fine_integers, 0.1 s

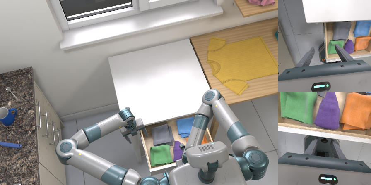R 255 -1 717, 7 0 -100, 0 -100 0, 55. L 459 234 861, -6 -14 -99, 9 -99 13, 91. Base. Camera -274 254 2536, 52 -5 -85, -22 -97 -8
25508,-108,71685,31356,13,1170,5536,45870,23377,86070,29983,1362,-1024,9078,0,0,0

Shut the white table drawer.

25575,-136,70624,31361,12,1347,5536,45861,23384,86042,29993,1361,-1036,9078,-12,2,0
